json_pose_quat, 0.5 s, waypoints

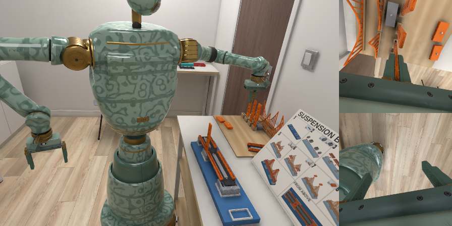R 152 -398 790, 0 0 -100, 0 -100 0, 110. L 127 663 926, -1 0 -100, -33 -95 0, 6. Base. Camera 965 -249 1376, -81 38 -44, 40 92 5
{"right": {"position": [0.152, -0.398, 0.790], "rotation": [0.001, 1.000, 0.001, 0.000], "gripper": 0.110}, "left": {"position": [0.127, 0.663, 0.926], "rotation": [0.002, -0.986, 0.166, 0.003], "gripper": 0.006}, "base": [0.000, 0.000, 0.000]}

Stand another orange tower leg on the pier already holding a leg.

{"left": {"position": [0.129, 0.660, 0.961], "rotation": [0.001, -0.986, 0.165, 0.004]}}
